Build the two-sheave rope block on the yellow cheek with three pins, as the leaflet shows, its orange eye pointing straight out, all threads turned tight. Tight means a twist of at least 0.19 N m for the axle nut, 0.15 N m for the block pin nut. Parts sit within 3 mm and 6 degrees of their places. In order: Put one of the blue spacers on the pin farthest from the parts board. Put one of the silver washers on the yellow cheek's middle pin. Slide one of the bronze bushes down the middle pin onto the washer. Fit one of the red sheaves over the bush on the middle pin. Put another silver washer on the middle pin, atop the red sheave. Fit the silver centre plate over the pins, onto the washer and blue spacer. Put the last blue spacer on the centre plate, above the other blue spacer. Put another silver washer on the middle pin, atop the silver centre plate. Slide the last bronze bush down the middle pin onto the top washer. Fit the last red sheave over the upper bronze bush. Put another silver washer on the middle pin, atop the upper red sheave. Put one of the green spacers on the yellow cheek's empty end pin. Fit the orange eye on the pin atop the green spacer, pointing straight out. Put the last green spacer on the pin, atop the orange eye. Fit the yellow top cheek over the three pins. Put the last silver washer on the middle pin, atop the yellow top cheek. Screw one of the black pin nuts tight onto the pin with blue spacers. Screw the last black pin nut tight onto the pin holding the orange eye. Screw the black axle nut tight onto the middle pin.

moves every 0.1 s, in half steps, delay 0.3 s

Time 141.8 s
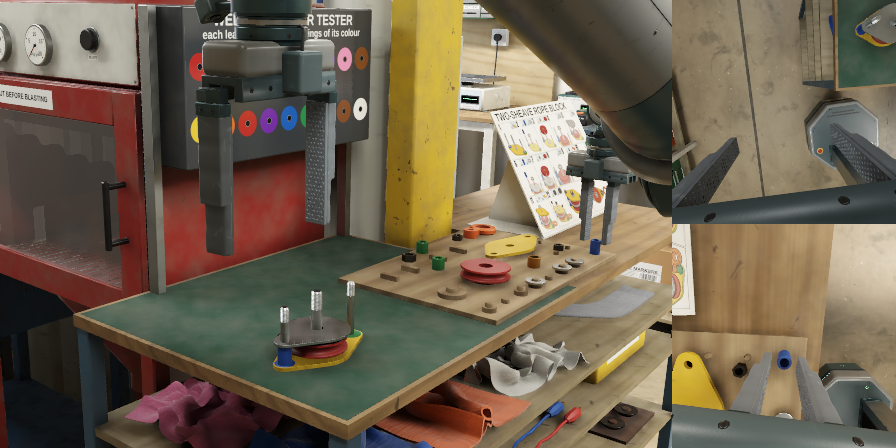C514 R629610654501600500573499432035e703527616 L489549435500600500556500583128e517477354

R502498498500500500475
hold
hold
R500498498
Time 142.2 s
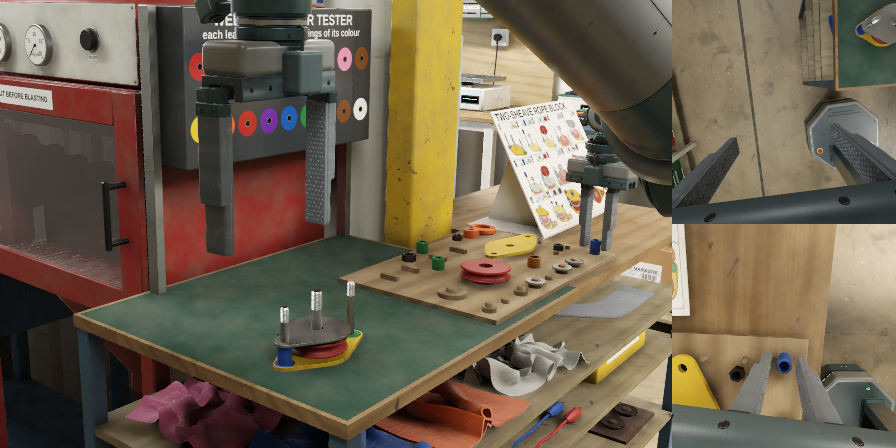C514 R629611654501600500573499432019e703527616 L489549435500600500556500583128e517477354

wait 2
R500480498
R500460498
R499428496
R493402491
R476386474
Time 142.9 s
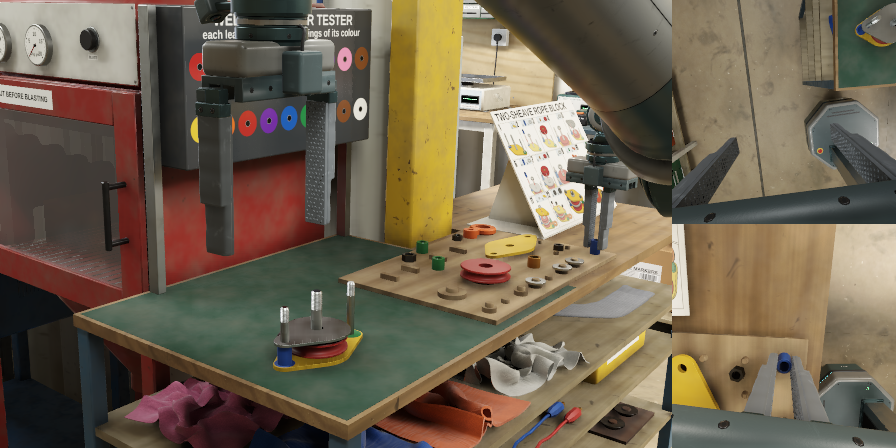C514 R629610654501600500573499432019e704527616 L489549435500600500556500583128e517477354

R455386454
R431404429500500500500e462490520
R410426409e444490529 Le500494502
R394452395
